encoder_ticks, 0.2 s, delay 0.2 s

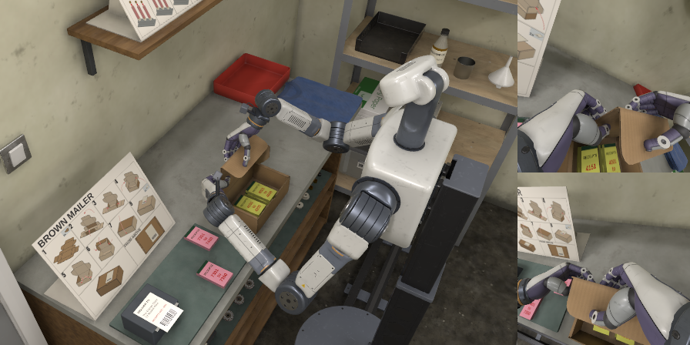R joints 44 14 -33 99 47 -94 65, 552 6 205, -31 58 -75, 92 -1 -39, 50, tips 17 12 124, 21 75 125, 4 79 125, -12 81 121, -27 81 109. L joints 16 13 -9 101 62 -62 46, 566 51 163, -7 -95 -30, -97 -1 24, 2, tips 14 -41 122, 21 -56 123, 4 -60 123, -12 -64 121, -28 -66 109. Torso joints 792. Base. Camera -51 1076 1346, 31 -65 -69, -88 -48 5
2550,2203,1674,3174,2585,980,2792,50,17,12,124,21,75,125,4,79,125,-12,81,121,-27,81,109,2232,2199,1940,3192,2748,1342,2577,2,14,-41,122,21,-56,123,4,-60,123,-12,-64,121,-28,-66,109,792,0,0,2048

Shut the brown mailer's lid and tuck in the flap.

2547,2204,1673,3177,2582,984,2791,34,16,18,124,21,72,124,4,76,125,-12,80,121,-27,80,109,2232,2197,1936,3193,2739,1341,2584,0,22,-62,113,21,-50,121,5,-53,119,-12,-60,120,-29,-63,109,792,0,0,2048
